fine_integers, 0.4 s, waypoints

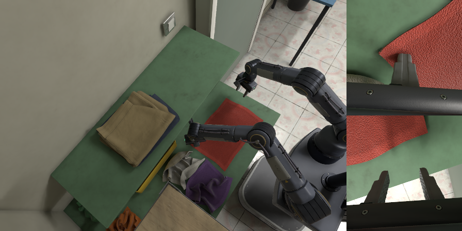R 568 -217 856, 4 14 -99, 96 -28 0, 48. L 628 183 801, 3 -3 -100, -70 -71 0, 0. Base. Camera 410 489 2070, 31 -27 -91, -80 -59 -10
56794,-21736,85573,-24352,-18331,-1750,4800,62824,18315,80114,28924,-11813,623,0,0,0,0

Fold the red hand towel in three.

52884,-22559,85884,-26341,-15383,-2315,4000,61970,17123,83008,29203,-10588,1470,2330,32,33,4
